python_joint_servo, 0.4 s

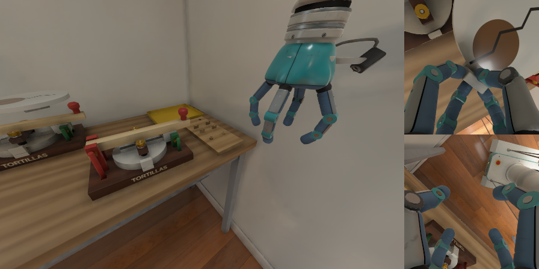R joints 82 33 -72 102 -94 90 118, 403 -59 214, 0 0 -100, -84 54 0, 71, tips 0 -42 123, 41 0 123, 0 42 123, -42 0 123. L joints 68 122 -95 103 -58 47 -36, 315 622 236, 34 -11 -93, 89 -28 36, 7, tips 0 13 122, 18 0 121, 0 -7 122, -20 0 122. Torso joints 563. Base. Head 14 31. Camera 162 23 330, 83 21 -52, 25 -97 0
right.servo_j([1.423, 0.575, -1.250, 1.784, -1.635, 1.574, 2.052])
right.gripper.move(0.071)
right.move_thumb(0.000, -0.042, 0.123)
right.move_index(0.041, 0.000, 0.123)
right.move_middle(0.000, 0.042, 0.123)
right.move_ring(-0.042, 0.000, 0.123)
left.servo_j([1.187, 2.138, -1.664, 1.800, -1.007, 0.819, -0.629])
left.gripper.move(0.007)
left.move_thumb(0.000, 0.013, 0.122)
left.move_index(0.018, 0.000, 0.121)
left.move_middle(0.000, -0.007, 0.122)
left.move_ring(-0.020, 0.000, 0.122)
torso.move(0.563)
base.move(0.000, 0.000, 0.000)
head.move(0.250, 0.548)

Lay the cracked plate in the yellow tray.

right.servo_j([1.421, 0.580, -1.249, 1.783, -1.635, 1.573, 2.045])
right.move_index(0.042, 0.000, 0.123)
left.servo_j([1.187, 2.138, -1.661, 1.807, -1.009, 0.814, -0.622])
left.gripper.move(0.000)
left.move_thumb(0.000, -0.022, 0.088)
left.move_index(-0.026, 0.000, 0.075)
left.move_middle(0.000, 0.034, 0.070)
left.move_ring(0.025, 0.000, 0.075)
base.move(0.007, 0.007, -0.220)
